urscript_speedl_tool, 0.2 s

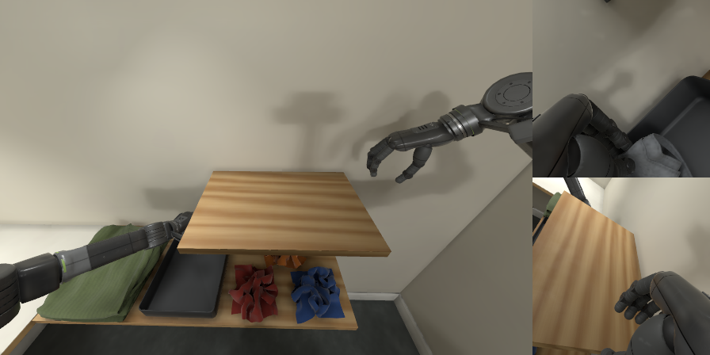R 301 250 364, -12 99 5, -93 -13 34, 44, tips 15 17 125, 21 77 125, 4 76 126, -12 77 122, -28 79 109. L -298 629 497, 8 96 28, -27 29 -92, 4, tips 12 -33 125, 20 -52 126, 2 -51 128, -12 -47 122, -28 -49 109. Base. Head 0 35. Camera 707, 0 58 81, 100 0 0

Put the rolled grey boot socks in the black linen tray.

speedl(in_tool([0.000, 0.000, 0.000, 0.00, 0.00, 0.00]), a=5) # right
rq_move(138) # right
set_thumb([0.000, 0.000, 0.000]) # right
set_index([0.000, 0.000, 0.000]) # right
set_middle([0.000, 0.000, 0.000]) # right
set_ring([0.000, 0.000, 0.000]) # right
set_little([0.000, 0.000, 0.000]) # right
speedl(in_tool([0.006, 0.034, -0.023, 0.10, 0.00, 0.00]), a=5) # left
rq_move(255) # left
set_thumb([0.000, 0.000, 0.000]) # left
set_index([0.000, 0.000, 0.000]) # left
set_middle([0.000, 0.000, 0.000]) # left
set_ring([0.000, 0.000, 0.000]) # left
set_little([0.000, 0.000, 0.000]) # left
set_base([0.000, 0.000, 0.00])
set_head([0.00, 0.00])
